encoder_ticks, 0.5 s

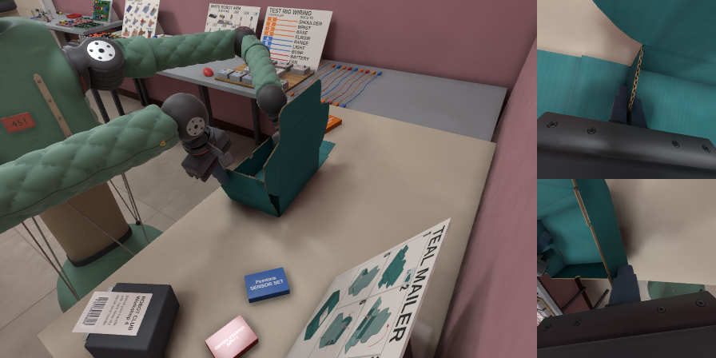R joints 92 13 -87 99 98 -74 72, 675 233 124, -8 33 -94, 20 -92 -34, 0. L joints 50 84 -57 122 58 -67 55, 684 530 19, 50 10 -86, 21 -98 0, 3. Torso joints 509. Base. Camera 1189 -94 586, -57 53 -62, 71 70 -6
3094,2201,1056,3169,3165,1205,2866,0,2622,2999,1400,3433,2709,1284,2675,3,509,0,0,2048

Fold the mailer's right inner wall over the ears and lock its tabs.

3178,2079,990,3072,3139,1069,2900,60,2651,2997,1363,3433,2699,1285,2682,0,507,0,0,2047
